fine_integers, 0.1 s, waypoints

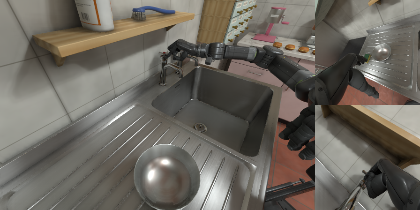R 556 -605 1070, 69 -32 -65, 62 -20 76, 0, tips 21 44 80, 17 52 126, 6 44 74, -10 40 66, -22 39 60. L 439 -20 1184, 0 0 -100, -100 0 0, 96, tips 15 12 123, 21 -106 124, 4 -106 125, -13 -107 122, -28 -104 102. Camera 709 81 1347, -11 -76 -65, -99 13 2
55591,-60475,106986,19176,13394,5421,0,2144,4446,8004,1674,5155,12567,639,4370,7426,-1029,4013,6617,-2202,3877,5983,43854,-2032,118364,22227,-22191,-8,9600,1502,1196,12310,2111,-10563,12425,400,-10617,12530,-1256,-10691,12154,-2815,-10436,10223

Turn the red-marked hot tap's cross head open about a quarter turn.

54474,-62754,107084,19259,13214,5349,0,2138,4437,7997,1726,4738,12461,644,4356,7477,-1030,4014,6603,-2209,3873,6033,43633,-2276,118442,22229,-22198,-4,9600,1502,1195,12310,2112,-10563,12425,400,-10616,12531,-1257,-10692,12153,-2815,-10435,10223
